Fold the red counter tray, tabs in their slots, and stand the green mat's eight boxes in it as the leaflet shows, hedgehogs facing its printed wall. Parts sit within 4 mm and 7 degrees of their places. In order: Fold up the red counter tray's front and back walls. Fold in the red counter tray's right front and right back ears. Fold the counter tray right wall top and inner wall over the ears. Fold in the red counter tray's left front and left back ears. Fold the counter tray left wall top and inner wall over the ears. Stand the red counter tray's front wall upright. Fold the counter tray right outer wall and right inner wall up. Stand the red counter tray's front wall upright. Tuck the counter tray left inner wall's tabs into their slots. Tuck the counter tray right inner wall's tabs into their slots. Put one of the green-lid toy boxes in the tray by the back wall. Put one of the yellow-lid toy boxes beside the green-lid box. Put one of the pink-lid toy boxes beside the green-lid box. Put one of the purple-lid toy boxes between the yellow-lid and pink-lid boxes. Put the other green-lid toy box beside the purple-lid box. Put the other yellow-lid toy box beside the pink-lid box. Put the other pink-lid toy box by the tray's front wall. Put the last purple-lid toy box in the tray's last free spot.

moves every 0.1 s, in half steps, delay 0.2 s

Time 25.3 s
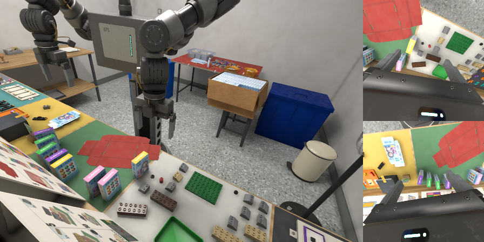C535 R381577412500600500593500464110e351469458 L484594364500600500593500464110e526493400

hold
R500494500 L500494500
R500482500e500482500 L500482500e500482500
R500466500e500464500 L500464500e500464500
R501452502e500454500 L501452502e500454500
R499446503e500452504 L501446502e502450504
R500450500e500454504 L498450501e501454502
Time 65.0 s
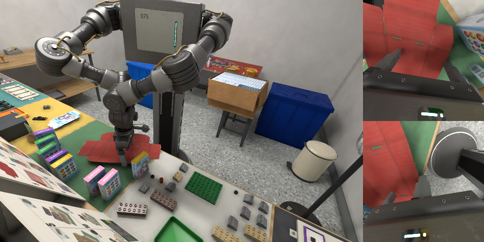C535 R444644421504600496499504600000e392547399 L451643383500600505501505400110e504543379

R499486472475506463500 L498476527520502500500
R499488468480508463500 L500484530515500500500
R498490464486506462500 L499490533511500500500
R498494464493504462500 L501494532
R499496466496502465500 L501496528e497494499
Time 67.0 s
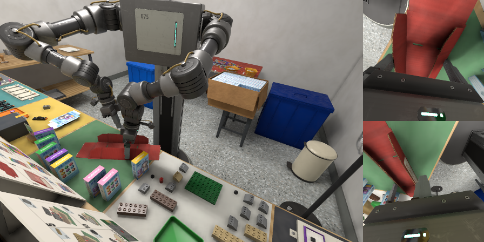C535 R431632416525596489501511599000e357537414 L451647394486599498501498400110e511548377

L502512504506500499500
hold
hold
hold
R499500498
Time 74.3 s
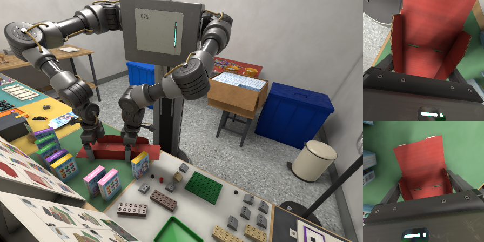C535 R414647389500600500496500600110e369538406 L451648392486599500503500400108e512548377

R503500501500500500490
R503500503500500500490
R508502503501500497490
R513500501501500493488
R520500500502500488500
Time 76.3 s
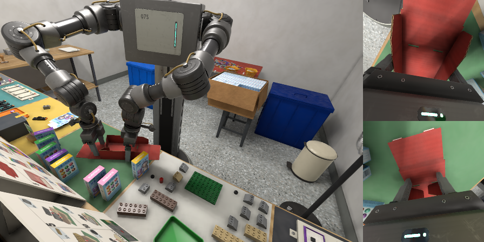C535 R414646390507600500496500600064e365538408 L451648392486599500503500400108e512549377

R487500499499500503500
hold
hold
R486500497500500500540
R471500497500500500540
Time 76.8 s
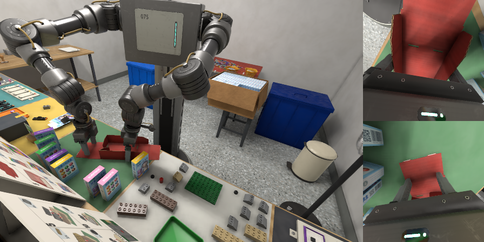C535 R406646390500600499496501600064e363537409 L451648392486599500503500400108e512549377

R464502498500500500540
R470504500500500500539
R478504499
R485506500
R491512499
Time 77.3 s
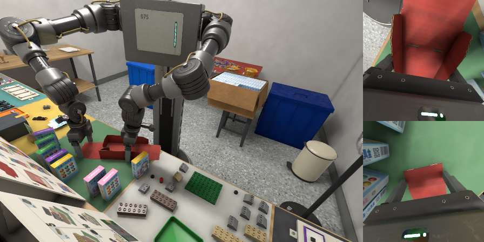C535 R400646389500600499496501600100e359536412 L451648392486599500503500400108e512549377

R497514499
hold
R500502500
hold
hold
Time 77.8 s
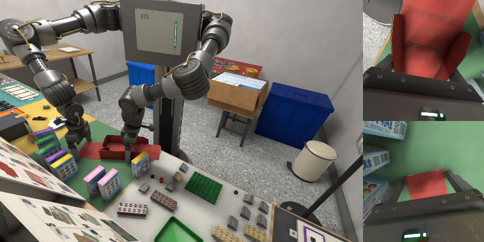C535 R398648389500600499496501600110e359538413 L451648392486599500503500400108e512549377

R499502498500500500497
hold
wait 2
R500502500500500500497
hold
R500502500500500500497
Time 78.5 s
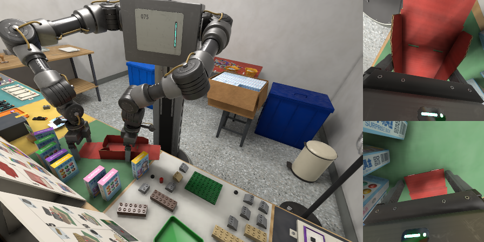C535 R398648389500600500496500600104e359538413 L451648392486599500503500400108e512549377

hold
R499502498500500500497
hold
R499502498500500500497
hold
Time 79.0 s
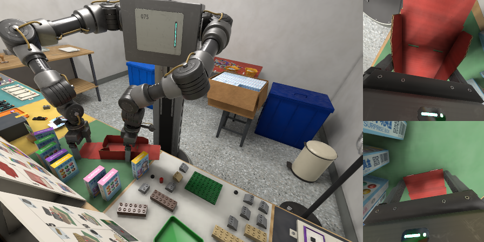C535 R398648389500600500496500600099e359538413 L451648392486599500503500400108e512549377

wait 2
R499488498499500507500e512488488
R502472499498500516500e525476476
R508460499498500520500e538468467
R515454500499500522500e545466463 L500504500
R524448501499500518500
R533446501500500511500
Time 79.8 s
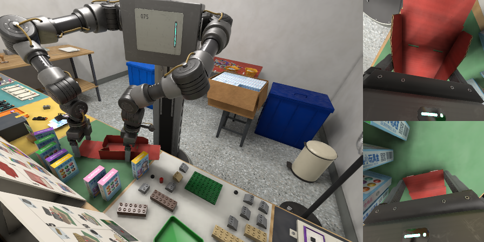C535 R398643389490600499496501600099e363534408 L451648392486599499503500400108e512548377

R542452502501500502500
R548458501501498493500
R551468502502498484500
R551476502502500480500
R533486501500500485500
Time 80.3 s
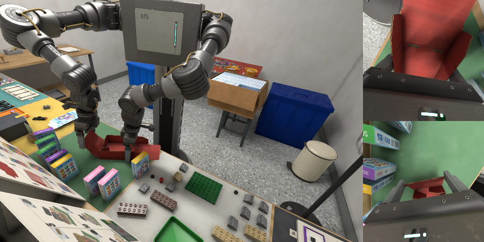C535 R407631390483599499496501600099e372526402 L451648392486599499503500400108e512548377

hold
L500504500
hold
R499498498500500500512
hold
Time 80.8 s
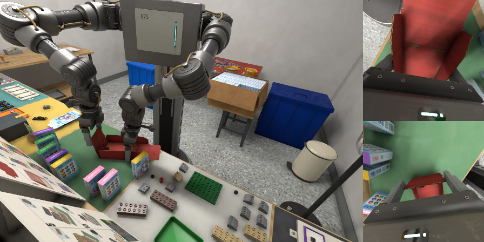C535 R414627390493600499496501600098e370525403 L451648392485599499503500400108e512549377

hold
hold
R501500502
hold
hold
hold
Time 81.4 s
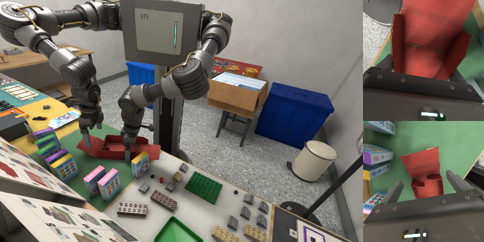C535 R414627390493600499496501600110e370524403 L451648392486599499503500400108e512548377

R520506500501500491460
R541512500502500484460
R553514501502500480460
R555512503501500478460
R554512503500500478460e493518505
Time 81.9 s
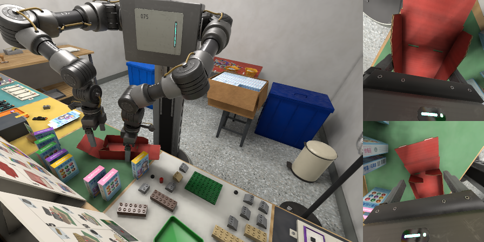C535 R420629390500600500496500600090e370526403 L451648392486599499503500400108e512548377

R546516502500500480468
R531528502500500485500
R515538500
R502542499
R497540499
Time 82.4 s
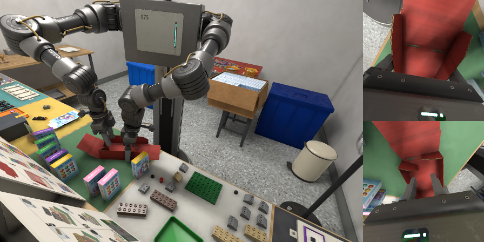C535 R431634391516599500496500600036e369533405 L451648392486599499503500400108e512549377

R488528498499500503500
R480514498499500507500
R474504500500500511500
R476500499499500513500
R480500498499500513500
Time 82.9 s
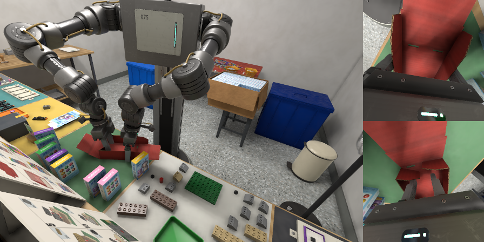C535 R428641390513599500496501600036e370539406 L451648392486599500503500400108e512549377

R484500498500500511500
hold
R497498499
R503492501
R509480501
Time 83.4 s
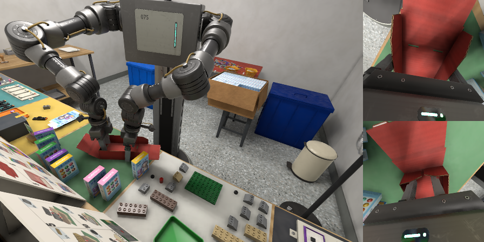C535 R424641390505600500496500600036e372537404 L451648392486599500503500400108e512549377

R504462500500500504500
R494448501499500509500e506452489
R476448499500500511500
R460456497501500513500
R462472499500500511500
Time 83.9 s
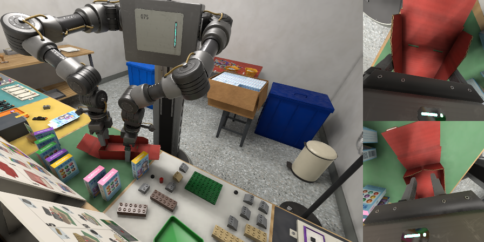C535 R424632390501600499496501600036e373532402 L451648392486599500503500400108e512549377

R476486499
R488494498500500504500
R496498500501500502500
hold
hold
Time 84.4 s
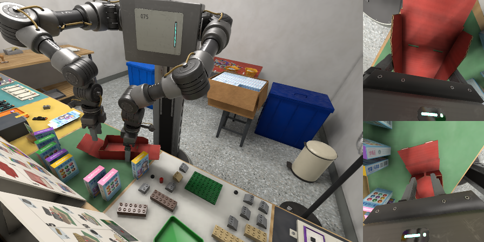C535 R417627390495600499496501600036e371525403 L451648392486599500503500400108e512548377

R480488498501462497484
R460476497502424495500
R449472498501408493500e446460532 Le500500500
R450478500501408493500e451464532
R449490498499408494500e455474532
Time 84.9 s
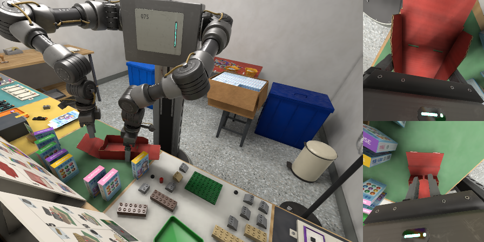C535 R412624390498600499462500592020e366522405 L451648392486599500503500400108e512548377

R449504498499406494500e448500537
R448510496498406494500e448514542 Le500502500
R449514498497408493500e455512538
R458528498495420489500e461526536
R467544499496438486500e464544537
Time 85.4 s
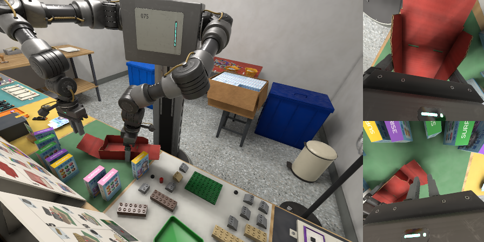C535 R398623389504600499406504533020e353518414 L451648392486599500503500400108e512548377

R485558500498466486500
R502560499499488483500
R524532501500498480500
R542498502500500478500
R561478500500500470500
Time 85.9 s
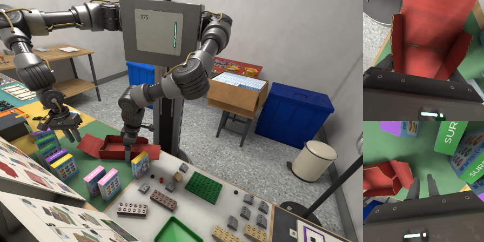C535 R394636389518598501402518496020e346528422 L451648392486599500503500400108e512548377

R571476503502500464500
R573480504501500467500
R573488504500500474500
R564498503500500480500
R555508501501500487500e515518489
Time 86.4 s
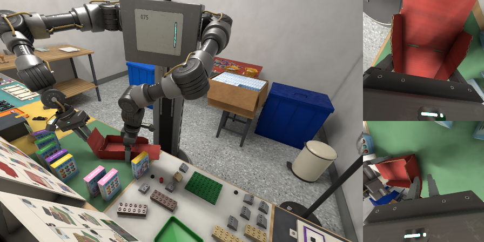C535 R410631390543590502410543496020e344533425 L451648392486599500503500400108e512548377

R542518502
R532522499500500500500
R520526500498500512500
R511528500499500522500
R506526499500500530500
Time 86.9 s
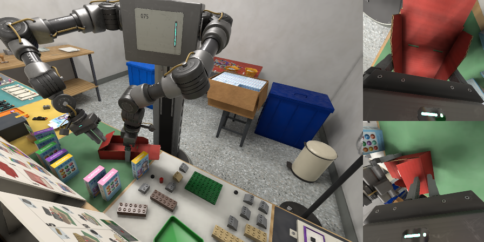C535 R422635390549587502413549496020e348538422 L451648392486599500503500400108e512548377

R504524500500500537500
R502522499499500539500
R500520500499500538497
R500520500499500538500
R501516502499500538500
